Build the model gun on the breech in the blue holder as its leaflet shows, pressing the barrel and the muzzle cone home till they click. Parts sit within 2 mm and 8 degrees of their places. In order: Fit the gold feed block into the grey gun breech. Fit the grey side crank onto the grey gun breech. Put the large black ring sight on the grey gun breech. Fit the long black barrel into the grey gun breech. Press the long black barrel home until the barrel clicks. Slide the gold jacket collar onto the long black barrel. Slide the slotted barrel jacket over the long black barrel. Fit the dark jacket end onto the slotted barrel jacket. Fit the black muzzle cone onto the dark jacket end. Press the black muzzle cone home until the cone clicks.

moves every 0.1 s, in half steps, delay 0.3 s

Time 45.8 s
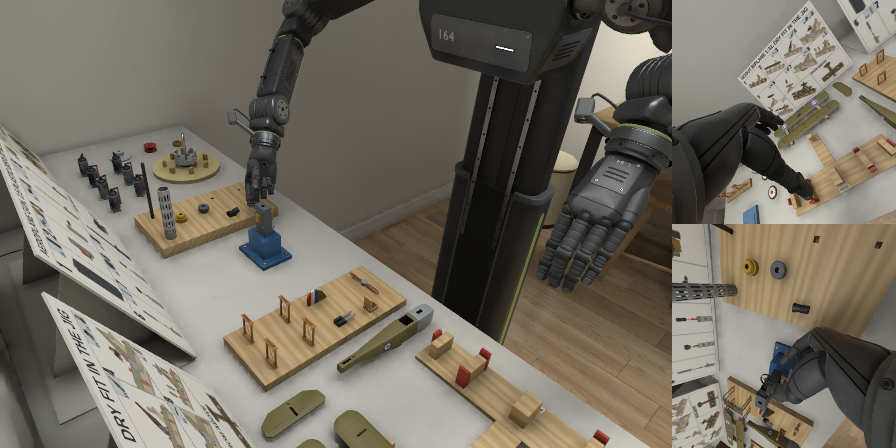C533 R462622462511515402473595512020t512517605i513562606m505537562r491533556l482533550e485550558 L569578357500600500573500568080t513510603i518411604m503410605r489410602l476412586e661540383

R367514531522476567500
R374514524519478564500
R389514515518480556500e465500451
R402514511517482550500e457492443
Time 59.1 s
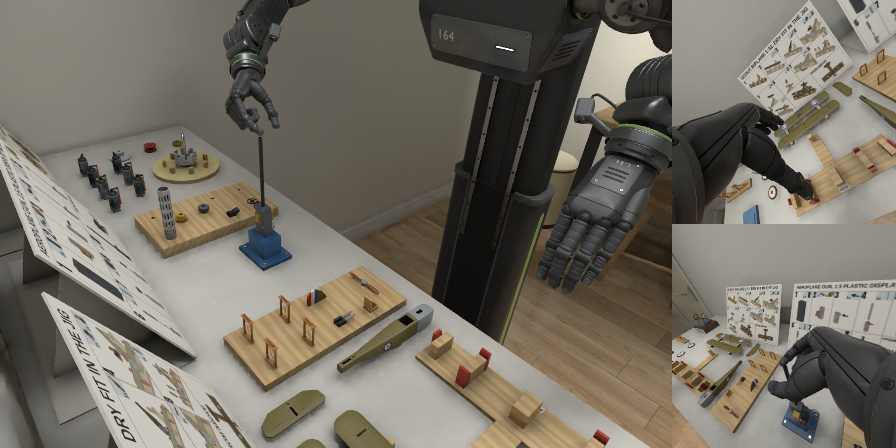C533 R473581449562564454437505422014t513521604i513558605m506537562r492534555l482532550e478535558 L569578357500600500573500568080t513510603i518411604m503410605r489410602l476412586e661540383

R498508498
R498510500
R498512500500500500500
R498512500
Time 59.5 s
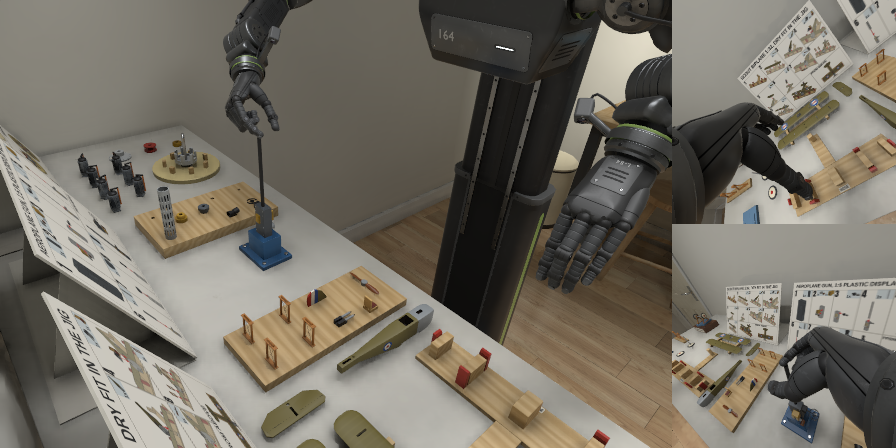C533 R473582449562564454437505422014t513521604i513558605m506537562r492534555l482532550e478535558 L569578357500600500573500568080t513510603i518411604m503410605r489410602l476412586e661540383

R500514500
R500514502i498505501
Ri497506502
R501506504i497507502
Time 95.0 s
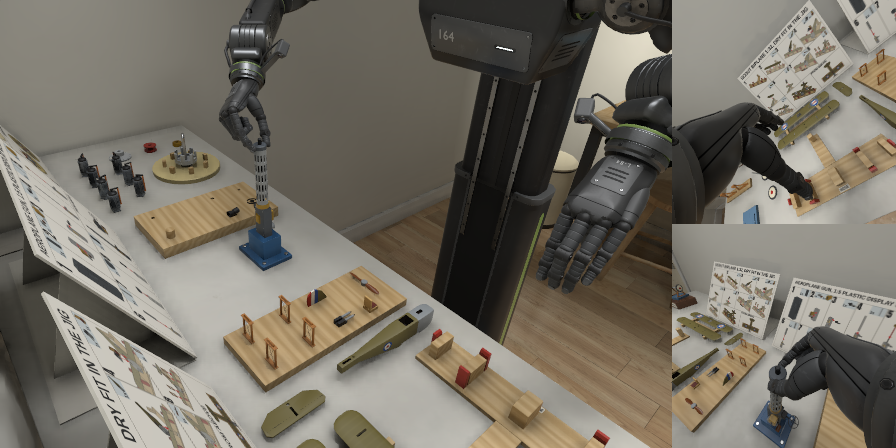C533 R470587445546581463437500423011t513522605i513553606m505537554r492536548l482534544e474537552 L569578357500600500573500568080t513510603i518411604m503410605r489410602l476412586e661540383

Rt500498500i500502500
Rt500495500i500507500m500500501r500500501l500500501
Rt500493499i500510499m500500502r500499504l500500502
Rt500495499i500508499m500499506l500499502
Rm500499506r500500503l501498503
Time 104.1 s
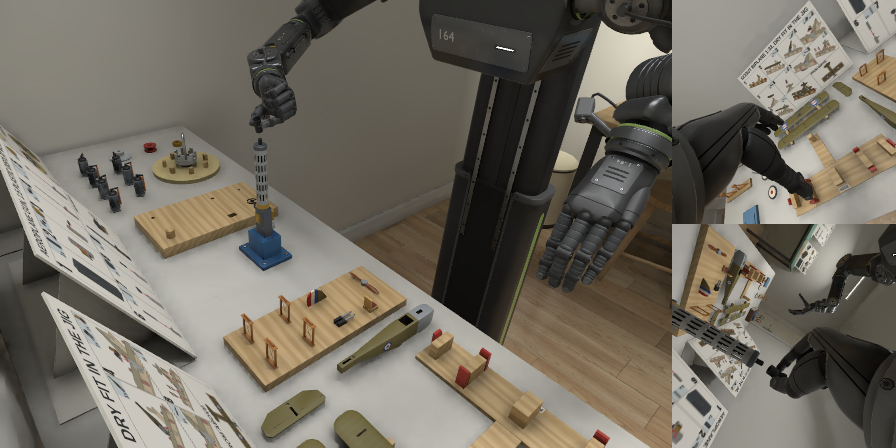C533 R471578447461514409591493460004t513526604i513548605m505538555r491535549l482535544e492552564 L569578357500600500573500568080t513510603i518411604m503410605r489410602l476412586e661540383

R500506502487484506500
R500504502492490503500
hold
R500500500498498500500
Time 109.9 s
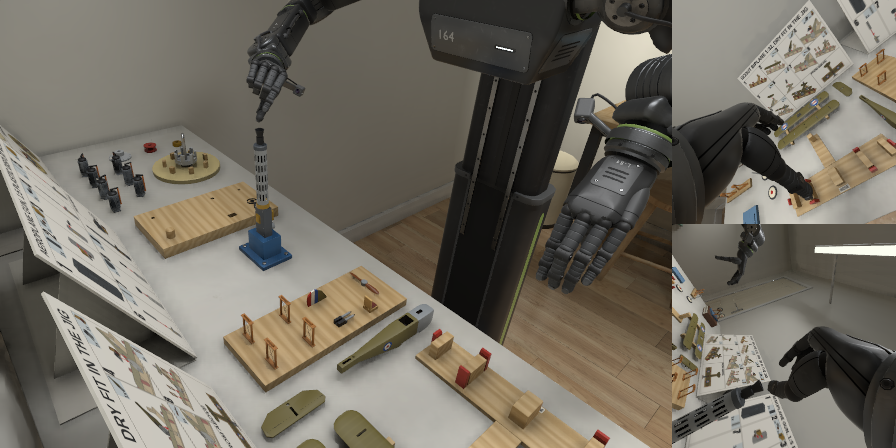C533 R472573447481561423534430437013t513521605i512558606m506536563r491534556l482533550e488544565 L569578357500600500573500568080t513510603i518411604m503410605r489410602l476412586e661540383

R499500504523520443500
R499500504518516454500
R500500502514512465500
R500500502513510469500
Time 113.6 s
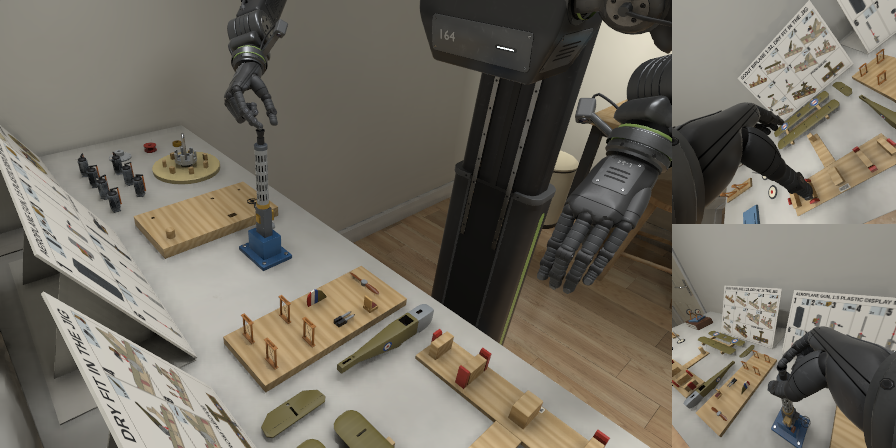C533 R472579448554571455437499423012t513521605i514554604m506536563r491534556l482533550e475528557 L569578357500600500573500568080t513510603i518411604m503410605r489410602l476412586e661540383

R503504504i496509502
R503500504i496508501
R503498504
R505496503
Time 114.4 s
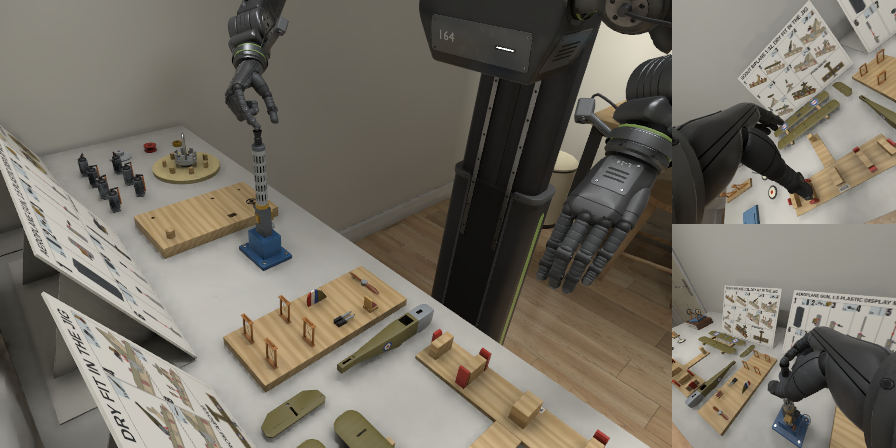C533 R473578449555571455437500423015t513521605i512562606m506536563r491534556l482533550e476527558 L569578357500600500573500568080t513510603i518411604m503410605r489410602l476412586e661540383

Ri501495499
R502498502
hold
R501498504t500497500i500502500
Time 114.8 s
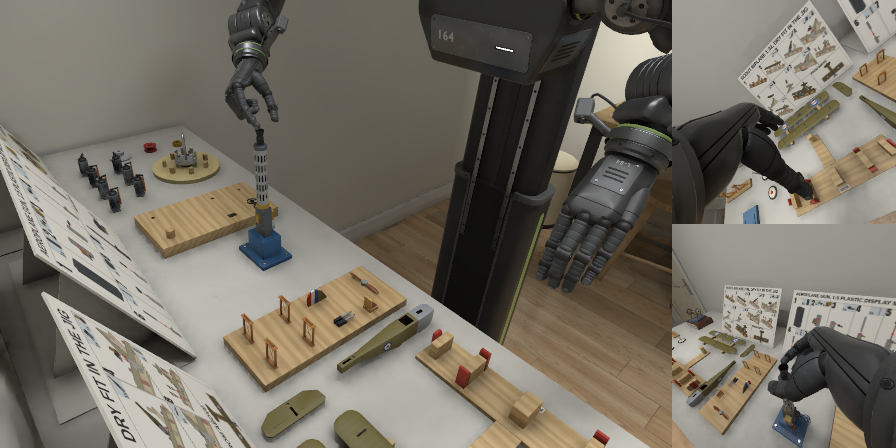C533 R473577449555571455437500423015t513521605i512561606m506536563r491534556l482533550e476527558 L569578357500600500573500568080t513510603i518411604m503410605r489410602l476412586e661541383

R490492514t500491500i500508500
R481486528t500488500i500512500
R468488548t500490500
R459494566
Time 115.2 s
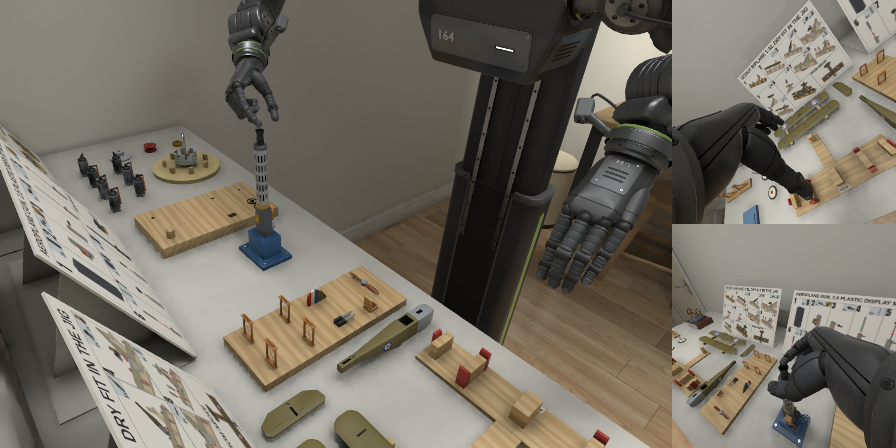C533 R473577449555571455437500422016t513519605i512560605m506536563r491534556l482533550e476527558 L569578357500600500573500568080t513510603i518411604m503410605r489410602l476412586e661541383

R454498575
R458502572
R466502559
R473502543
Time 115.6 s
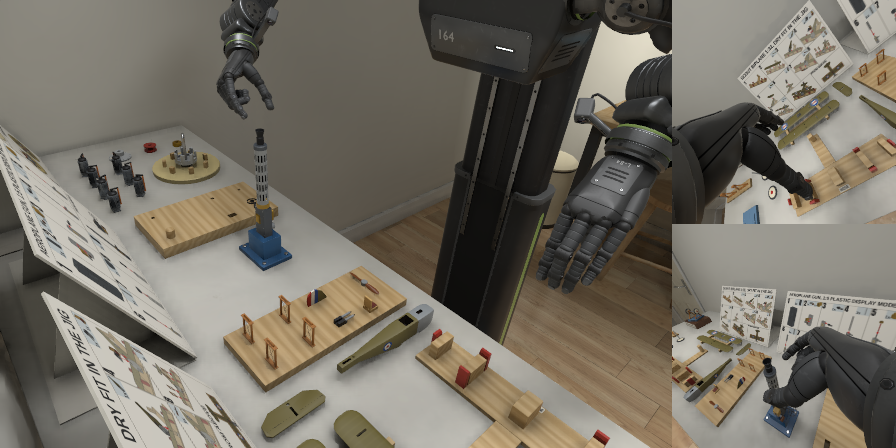C533 R467575458555571455437500423032t513509605i512570605m506536563r491534556l482533550e478521562 L569578357500600500573500568080t513510603i518411604m503410605r489410602l476412586e661541383

R484500527
R493500516
R499498508
hold
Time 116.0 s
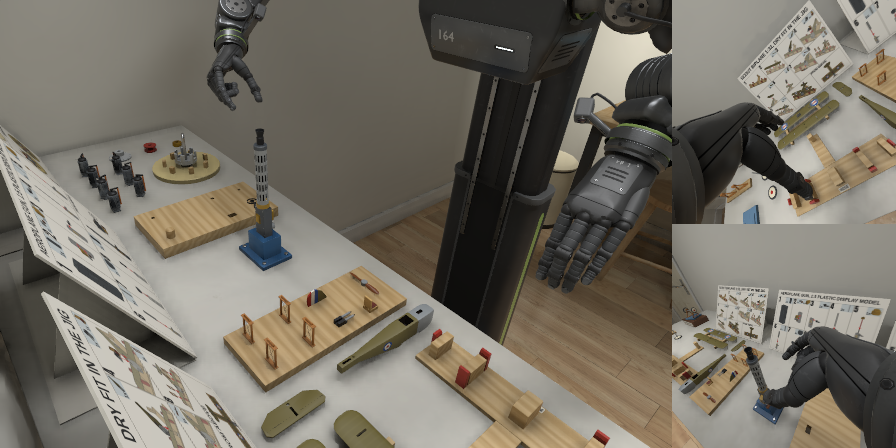C533 R460576467555571455437500423033t513508605i512571605m506536563r491534556l482533550e482515565 L569578357500600500573500568080t513510603i518411604m503410605r489410602l476412586e661540383

hold
hold
R496514499t500504500i500497500
R491530494t500510500i500491500
R490556488500502500500t500513500i500488500
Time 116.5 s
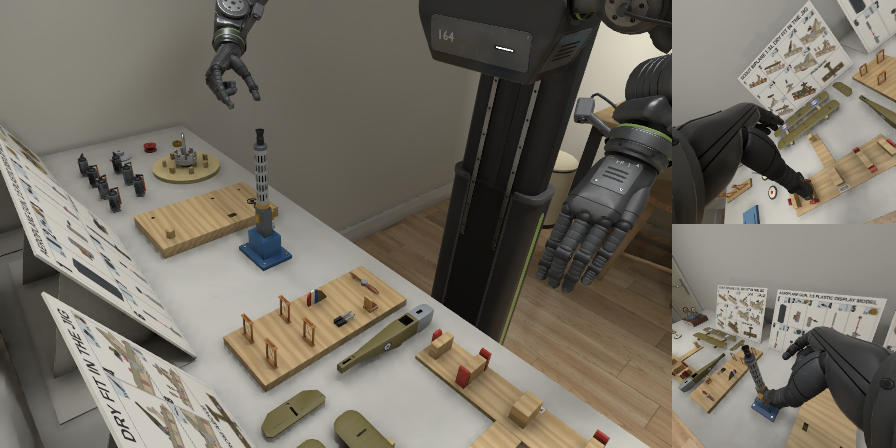C533 R460576469555571455437500422033t513508605i512571605m506536563r491534556l482533550e482514566 L569578357500600500573500568080t513510603i518411604m503410605r489410602l476412586e661540383

R493578481500504500500t500511500i500488500
R498598476500508500500t500511500i501488500
R499610474500512502500t500510500i501489500
R502618475500514502500t500502499i500496499m500500499
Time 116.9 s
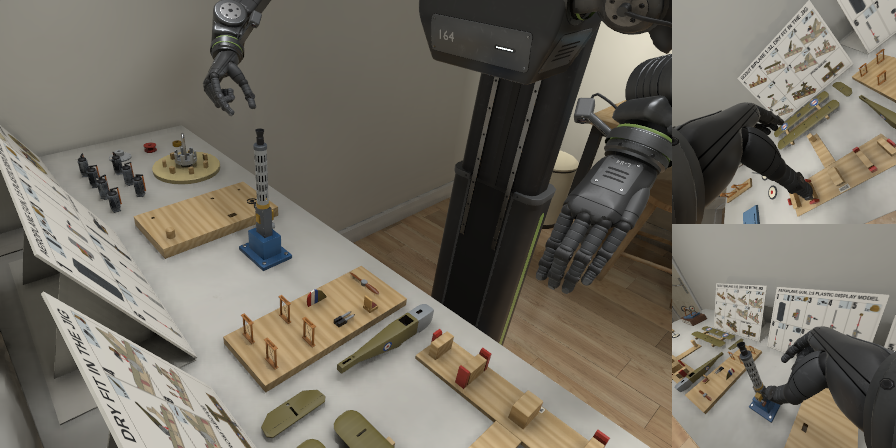C533 R458581468555571455437500423021t513516605i512563605m506536563r491534556l482533550e480518564 L569578357500600500573500568080t513510603i518411604m503410605r489410602l476412586e661540383

R504618475500516502500t501507498i501492498m500500498r500500498l500501499
R506608479500516502500t500503500i500498500m499500500r501500500l500500501e505588473
R509594482500514502500t500503500i500498500r500500499l500500501e515584479
R512572486500512502500t500505499i501496499m500500498r500500498l500500499e518568487
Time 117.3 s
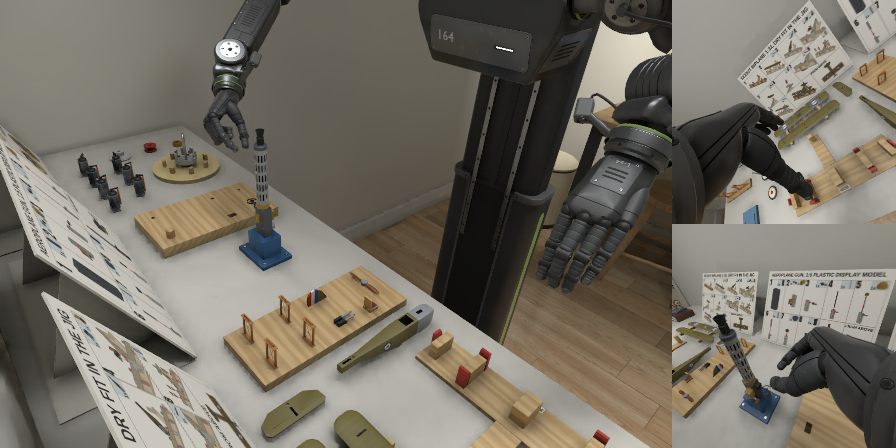C533 R457599463553570452432500426004t513527605i513550605m506536563r491534556l482533550e477530558 L569578357500600500573500568080t513510603i518411604m503410605r489410602l476412586e661541383

R512550490500510502500t500499500i500501500m500500501r500500501l501500500e514550489
R511528492t500503499i500498499m501500500r500500501e509528492
R505514495500506500500t499498501i499503501m500500502l500500501e503512495
Rt500501500i500499500m500501500e499504496
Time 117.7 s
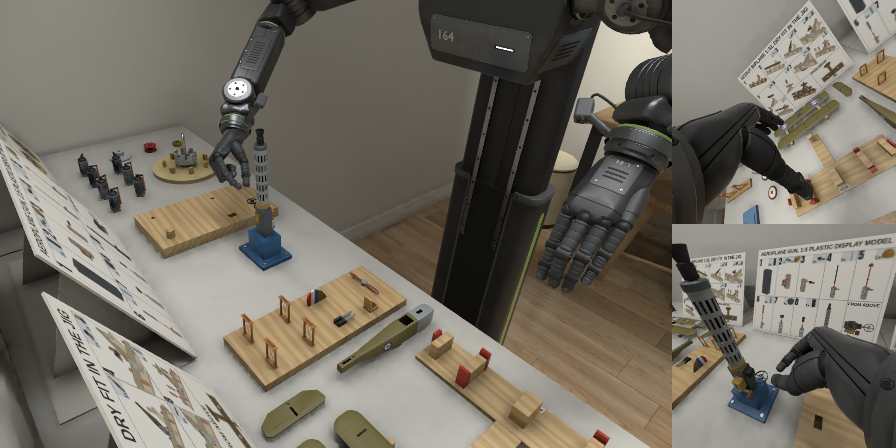C533 R458617459548570448427500432000t513531604i514547605m505536562r492534554l482533550e478545554 L569578357500600500573500568080t513510603i518411604m503410605r489410602l476412586e661541383

R502500500t501504499i501496499m500500498r500500498l500500498
Rt501506498i501494498
Rt500499500i500502500m500500501r500500501l500500501
Rt500502500i500499500m499500500r500501500l500501500
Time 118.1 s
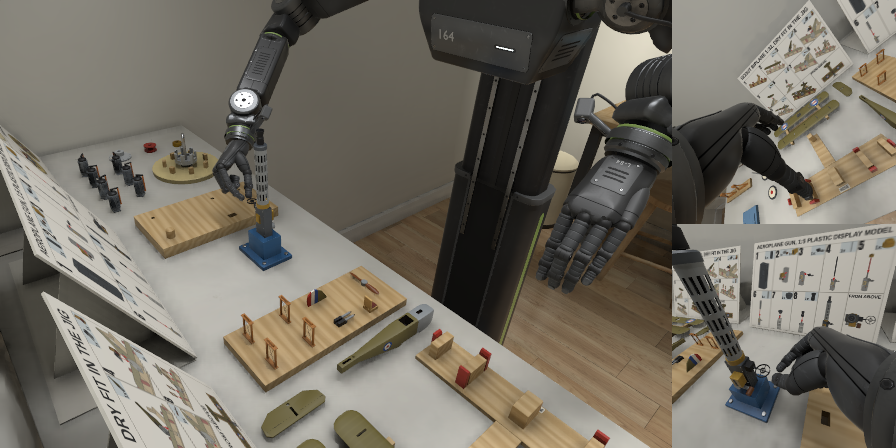C533 R459621457546570446424500435000t513531604i514547605m505537562r492534555l482533550e479548553 L569578357500600500573500568080t513510603i518411604m503410605r489410602l476412586e661540383

Rt500501500i500501500m500500498r500501499l500501499
R506500499t500504499i500496499r500500497
R510502496t499497501i499503501m500500502r500500501l500500501
R509500494m500500502l500499502
R507500495
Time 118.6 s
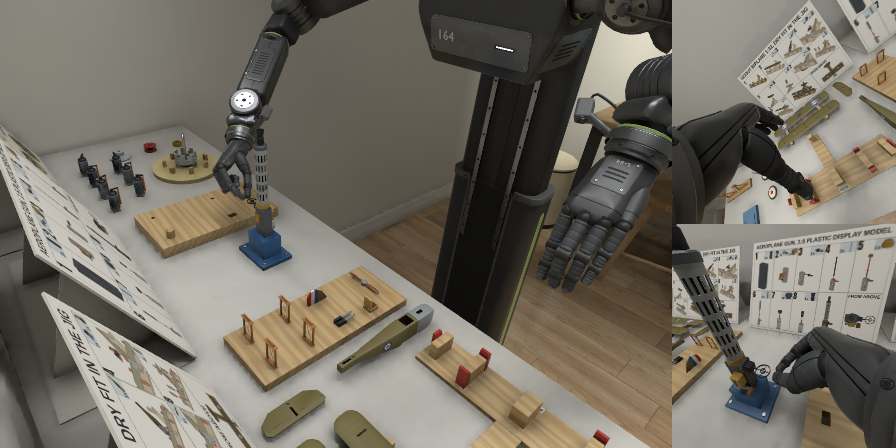C533 R460620457546570446424500435000t513534603i514545604m505537561r492534554l482534549e479548553 L569578357500600500573500568080t513510603i518411604m503410605r489410602l476412586e661540383

R506498497m500500501r500500501
R504498497t500499500
R504496497
hold
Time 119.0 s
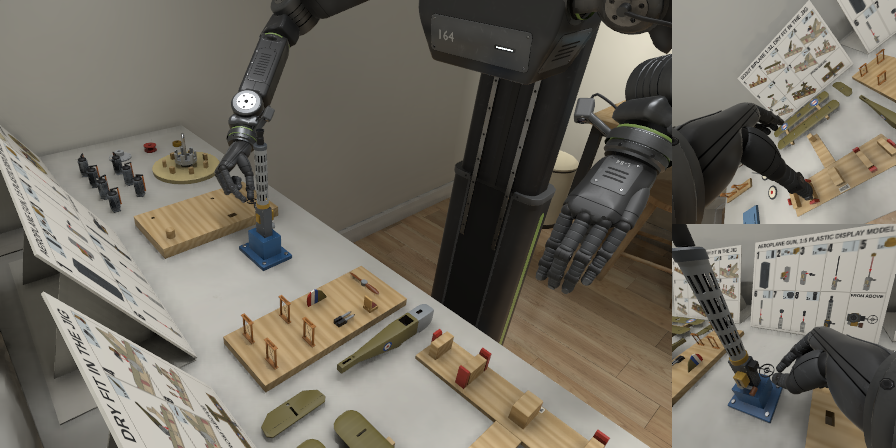C533 R461621456546571446424500435000t512532604i513548605m505537562r492534555l482533550e479548553 L569578357500600500573500568080t513510603i518411604m503410605r489410602l476412586e661540383

R502496500
R502496500
R502496500
hold
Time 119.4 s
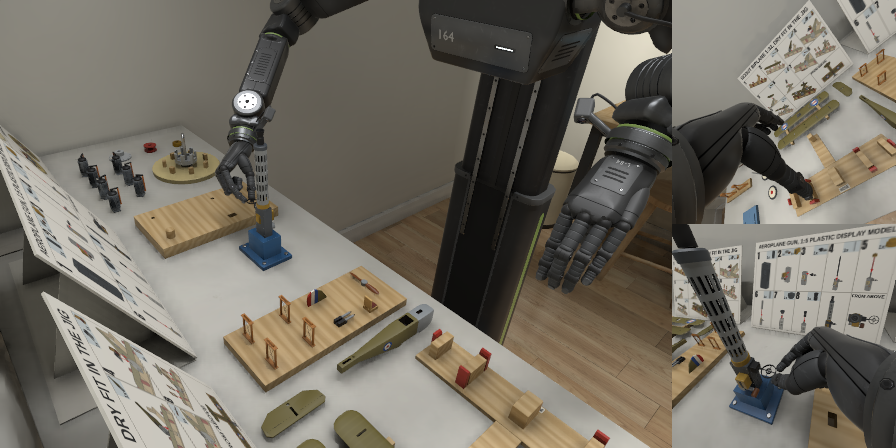C533 R461620456546571446424500435000t512531604i513548605m505536562r492534555l482533550e479548552 L569578357500600500573500568080t513510603i518411604m503410605r489410602l476412586e661540383

hold
hold
R500500502
hold
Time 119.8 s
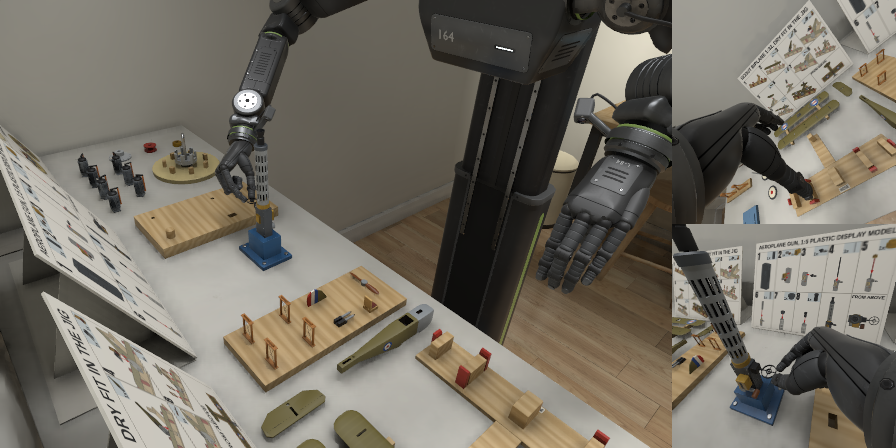C533 R461620455546571446424500435000t512531604i513548605m505536562r492534555l482533550e478548552 L569578357500600500573500568080t513510603i518411604m503410605r489410602l476412586e661540383

R501500504
R501500504
hold
hold
R500500502
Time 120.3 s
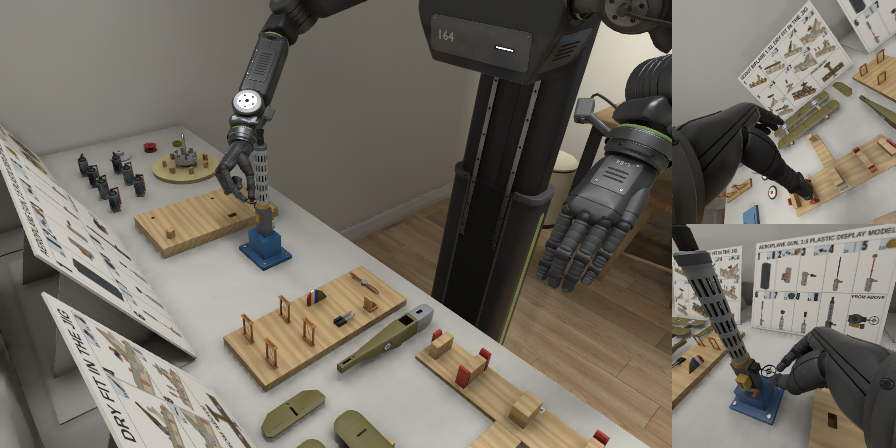C533 R461620456546570446424500435000t512531604i513548605m505536562r492534555l482533550e478548552 L569578357500600500573500568080t513510603i518411604m503410605r489410602l476412586e661540383

R501500504
hold
hold
hold
R498500502t500496500i499504500
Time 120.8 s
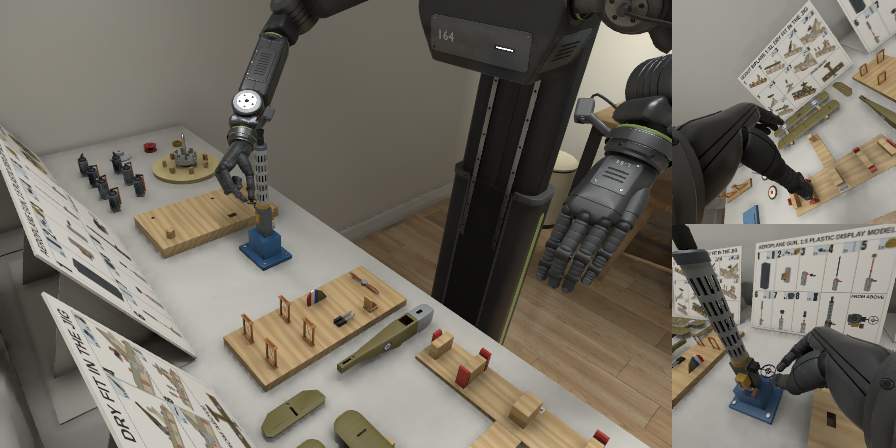C533 R461620456546570446424500435000t512531604i513548605m505536562r492534555l482533550e479548552 L569578357500600500573500568080t513510603i518411604m503410605r489410602l476412586e661540383

R499500504t500491500i499509500
R497498507t500486500i499514500
R494496509t500483500i499517500
R488486514t500485500i500515500
R485472519
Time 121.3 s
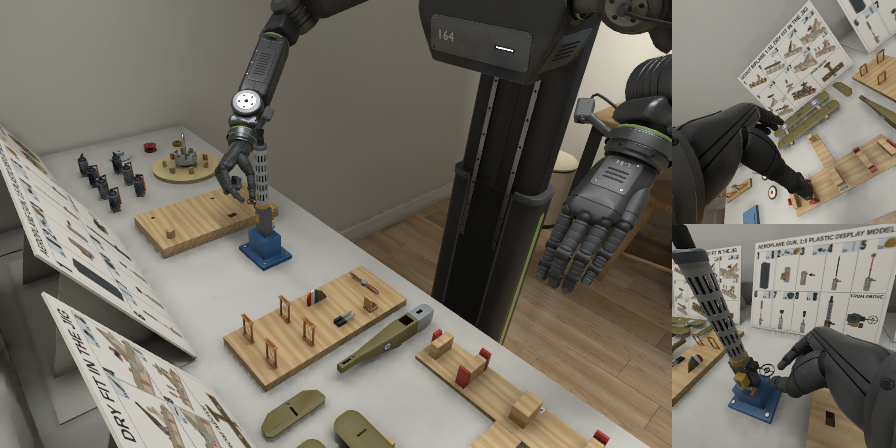C533 R461621456546570446424500435007t512525604i513553605m505537562r492534555l482533550e479548553 L569578357500600500573500568080t513510603i518411604m503410605r489410602l476412586e661540383

R480448526
R477428530
R481434528
R485452521500498500500
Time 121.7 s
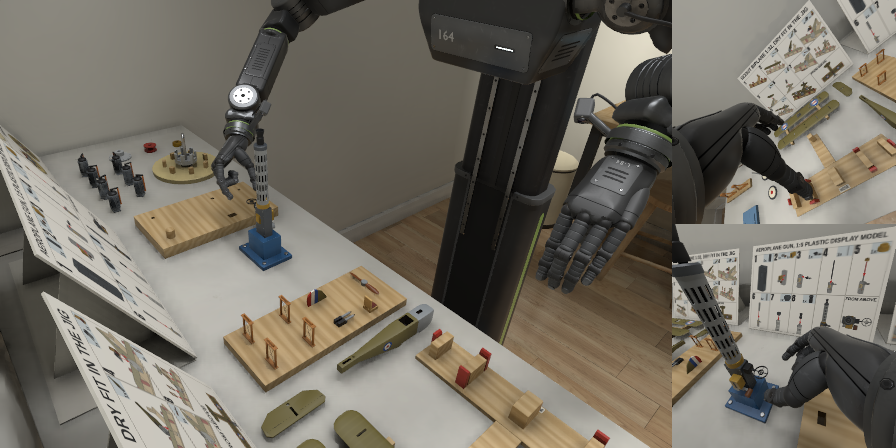C533 R458617459546571446424500435031t512509604i513570605m505537562r492534555l482533550e479546554 L569578357500600500573500568080t513510603i518411604m503410605r489410602l476412586e661540383

R492472514
R493484507
hold
R500498502
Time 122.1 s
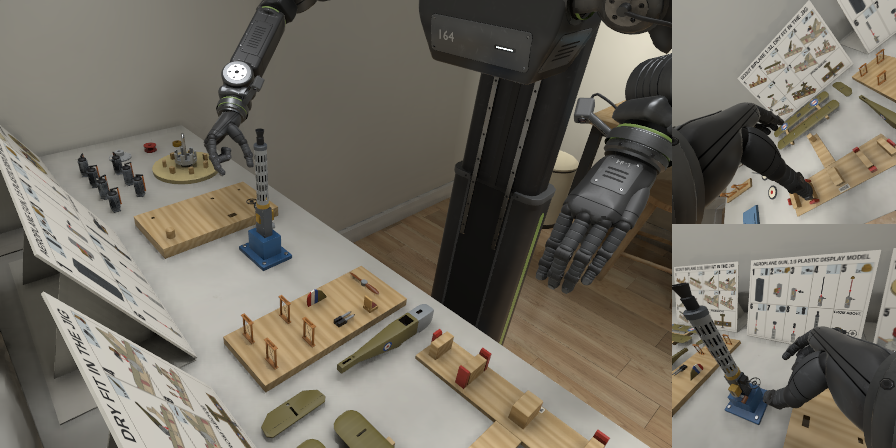C533 R455607463546571447424500435033t512508604i513570605m505537562r492534555l482533550e478537558 L569578357500600500573500568080t513510603i518411604m503410605r489410602l476412586e661540383

hold
hold
hold
hold
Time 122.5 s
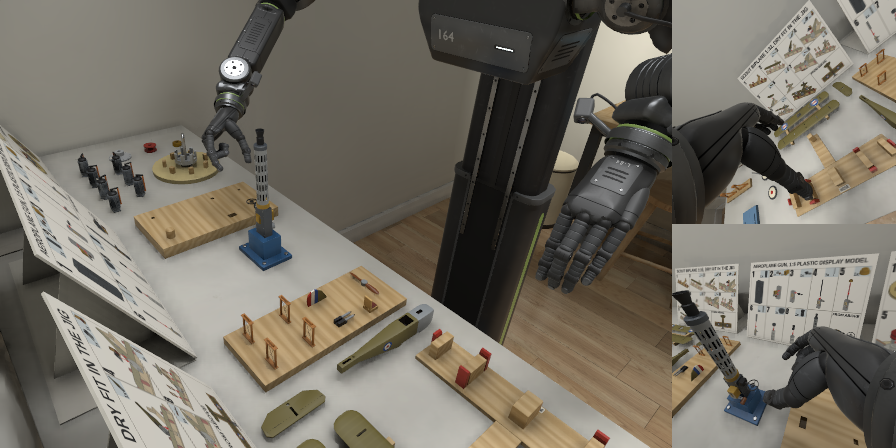C533 R454606464546571447425500434033t512508604i513570605m505537562r492534555l482533550e478536559 L569578357500600500573500568080t513510603i518411604m503410605r489410602l476412586e661540383

hold
hold
hold
hold
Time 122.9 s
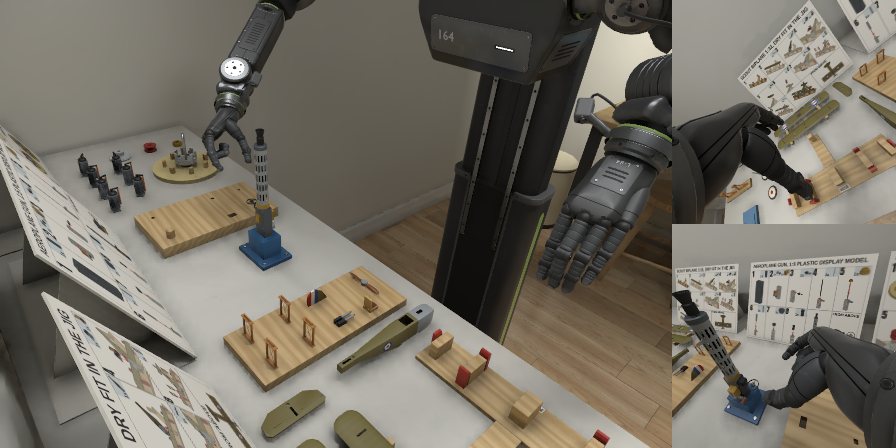C533 R454606464546571447425500434033t512508604i513570605m505537562r492534555l482533550e478536559 L569578357500600500573500568080t513510603i518411604m503410605r489410602l476412586e661540383

hold
hold
hold
hold
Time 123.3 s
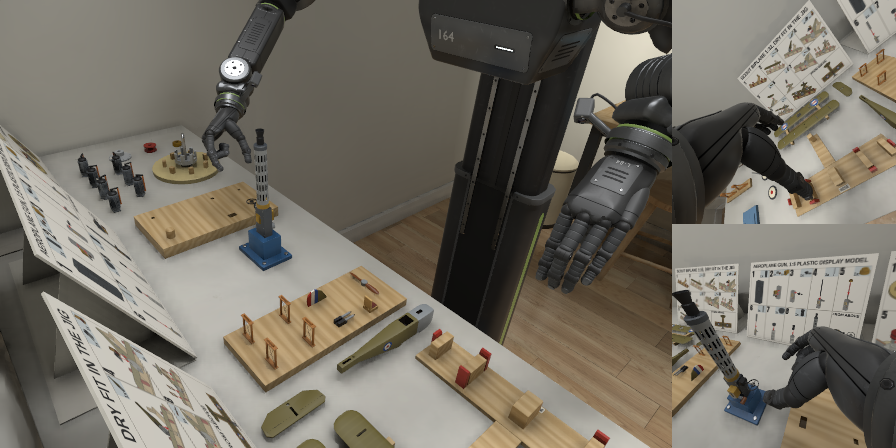C533 R454606464546571447425500434033t512508604i513570605m505537562r492534555l482533550e478536559 L569578357500600500573500568080t513510603i518411604m503410605r489410602l476412586e661540383

done
